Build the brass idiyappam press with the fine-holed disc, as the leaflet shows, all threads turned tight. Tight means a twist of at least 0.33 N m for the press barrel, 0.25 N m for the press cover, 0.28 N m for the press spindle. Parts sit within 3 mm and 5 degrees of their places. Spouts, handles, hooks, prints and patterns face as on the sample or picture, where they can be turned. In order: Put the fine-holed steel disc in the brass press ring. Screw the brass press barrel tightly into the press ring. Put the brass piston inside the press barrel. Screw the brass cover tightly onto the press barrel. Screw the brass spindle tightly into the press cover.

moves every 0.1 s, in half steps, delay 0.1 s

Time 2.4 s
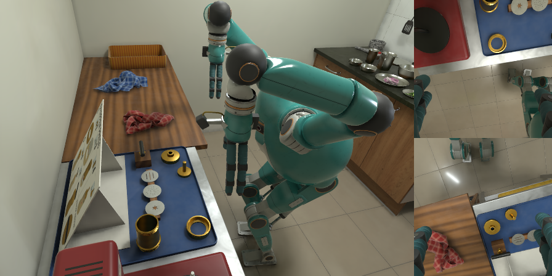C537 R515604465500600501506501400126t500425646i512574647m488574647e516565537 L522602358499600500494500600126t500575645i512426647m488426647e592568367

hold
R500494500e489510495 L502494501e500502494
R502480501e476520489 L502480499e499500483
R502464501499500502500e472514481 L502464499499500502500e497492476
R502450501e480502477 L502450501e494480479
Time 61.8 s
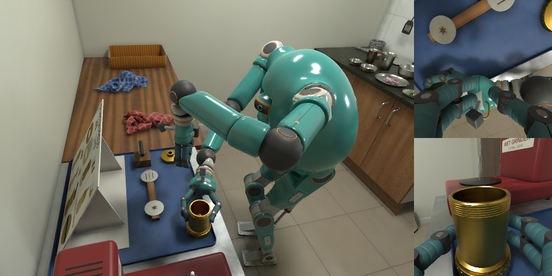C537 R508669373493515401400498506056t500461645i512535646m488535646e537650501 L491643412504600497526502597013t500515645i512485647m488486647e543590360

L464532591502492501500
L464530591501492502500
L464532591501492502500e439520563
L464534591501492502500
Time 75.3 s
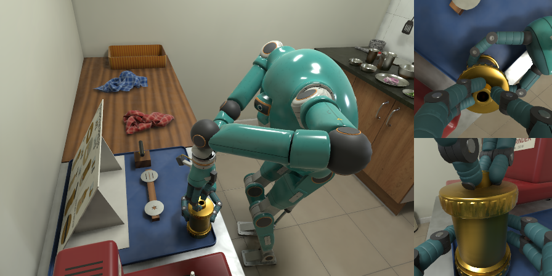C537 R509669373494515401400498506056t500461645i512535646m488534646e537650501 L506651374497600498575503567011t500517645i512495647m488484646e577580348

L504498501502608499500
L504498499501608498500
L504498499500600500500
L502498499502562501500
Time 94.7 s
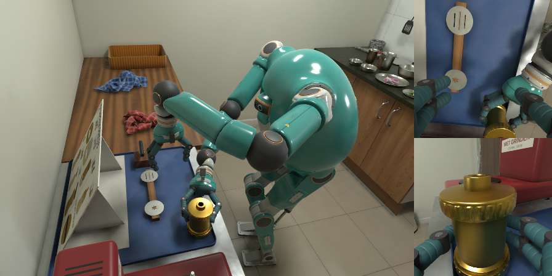C537 R508669373493515401400499507056t500460646i512533646m488533646e537650501 L478642409501600499594499534081t500549645i512452646m488451647e535594366

L436522581501502502500
L434522580501502502500
L434522580
L433522582500504500500
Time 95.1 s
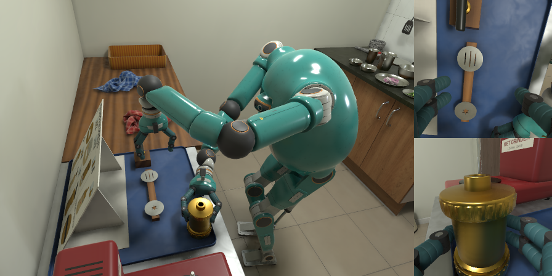C537 R508669373493515401400498507056t500460645i512533646m488533646e537650501 L464646427501600500595499532081t500549645i512452646m488451647e521598383

L436524579
L442526572501504502500
L456522554
L471512535499502502500
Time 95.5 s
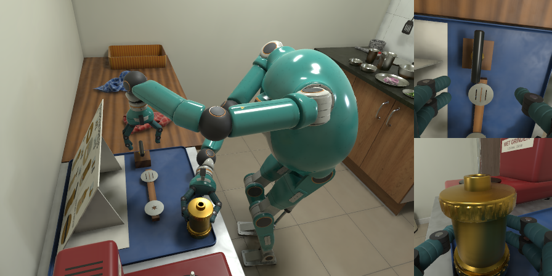C537 R508669373493515401400499507056t500460646i512533646m488533646e537650501 L452650442501600500596499530081t500549645i512452646m488451647e513600399

L487506517
hold
hold
hold
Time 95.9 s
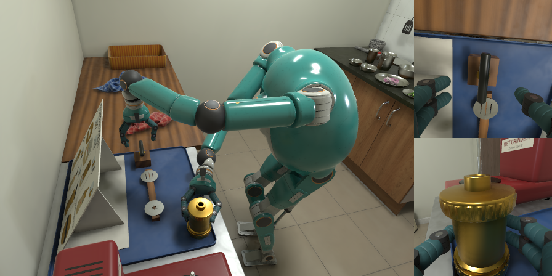C537 R508669373493515401400499507056t500460645i512533646m488533646e537650501 L448652447501600499596500529081t500549645i512452646m488451647e511600405

L500502500t500495500i500505500m500504500
L500504500t500487500i500512500m500512500
L500508500i500512500
L500512500502502501500i500512500m500512500
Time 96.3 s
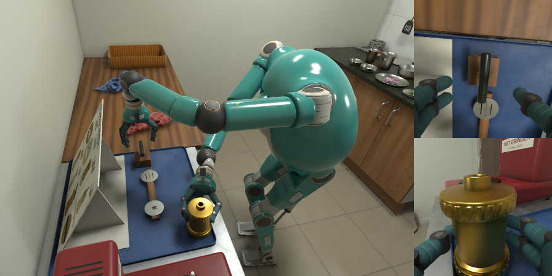C537 R508669373493515401400499507056t500460645i512533646m488533646e537650501 L448653447500600499596500529067t500542645i512458646m488458647e511601405

L499516502t500489500i500512500m500512500
L499518502499502502500t500489500i500512500m500512500
L501522502499502502500t500498500i500501500m500501500
L502522501502502501500t500493499i500506499m500507499
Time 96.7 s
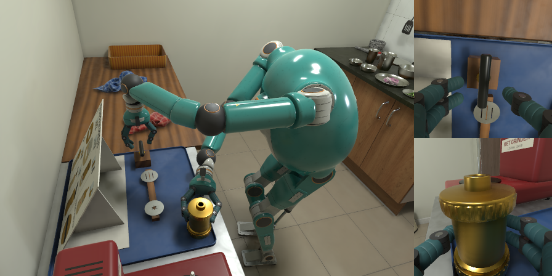C537 R508669373493515401400499507056t500460645i512533646m488533646e537650501 L448656447500600500596500527044t500531645i512470647m488469647e511602405

L500520500t500497500i500503500m500504500
L499518502t500492499i500506499m500507499
L499518502t500484495i500513497m500513497
L500514500t500497500i500502500m500503500
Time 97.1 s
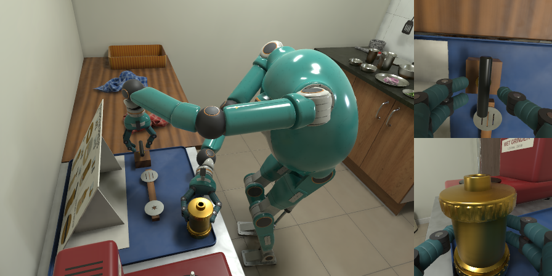C537 R508669373493515401400498507056t500460645i512533646m488533646e537650501 L448661447500600501596500527032t500525645i512475646m488476646e512605405

L500510500t500503501i500499501m500498501
Lt500508503
L500502500
Lm500499500
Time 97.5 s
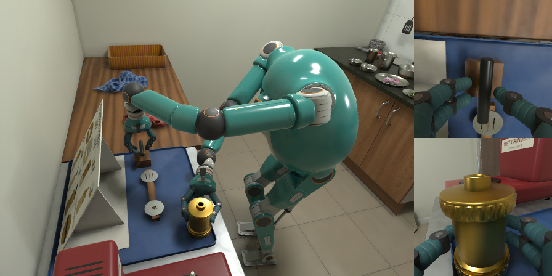C537 R508669373493515401400499507056t500460645i512533646m488533646e537650501 L448662447500600501596500527030t500524645i512477646m488477647e512606405

hold
hold
L501500502498502499500
L503498505
